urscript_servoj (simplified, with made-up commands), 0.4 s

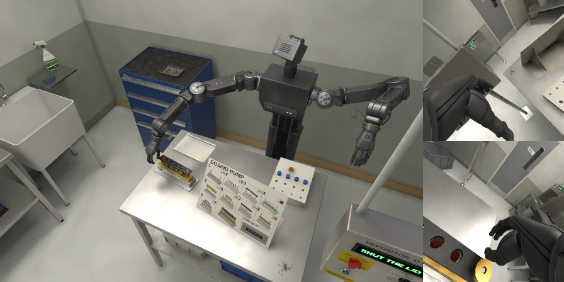R joints 85 54 -102 44 103 -40 -4, 648 -517 1033, -1 1 -100, 99 -13 -1, 25, tips 13 27 102, 20 65 105, 6 65 105, -8 34 56, -18 33 50. L joints 37 117 -17 118 108 -64 20, 394 414 1301, 0 0 -100, -100 0 0, 81, tips 13 10 103, 18 -89 104, 3 -90 105, -11 -90 102, -24 -88 86. Torso joints 840. Base. Camera 1322 305 2197, -58 -38 -72, -50 87 -5
right: servoj([1.4772, 0.9371, -1.7771, 0.7713, 1.7896, -0.6967, -0.0721])
right: rq_move(175)
right: set_thumb([0.013, 0.027, 0.102])
right: set_index([0.020, 0.065, 0.105])
right: set_middle([0.006, 0.065, 0.105])
right: set_ring([-0.008, 0.034, 0.056])
right: set_little([-0.018, 0.033, 0.050])
left: servoj([0.6491, 2.0365, -0.3013, 2.0600, 1.8816, -1.1129, 0.3439])
left: rq_move(0)
left: set_thumb([0.013, 0.010, 0.103])
left: set_index([0.018, -0.089, 0.104])
left: set_middle([0.003, -0.090, 0.105])
left: set_ring([-0.011, -0.090, 0.102])
left: set_little([-0.024, -0.088, 0.086])
set_torso([0.840])
set_base([0.000, 0.000, 0.0000])

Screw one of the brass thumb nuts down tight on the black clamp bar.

right: servoj([1.5322, 1.0142, -1.8672, 0.8680, 1.8172, -0.6645, -0.0609])
right: rq_move(136)
right: set_thumb([0.012, 0.014, 0.105])
right: set_ring([-0.008, 0.034, 0.055])
left: servoj([0.6551, 2.0403, -0.2971, 2.0574, 1.8899, -1.1204, 0.3399])
set_torso([0.837])
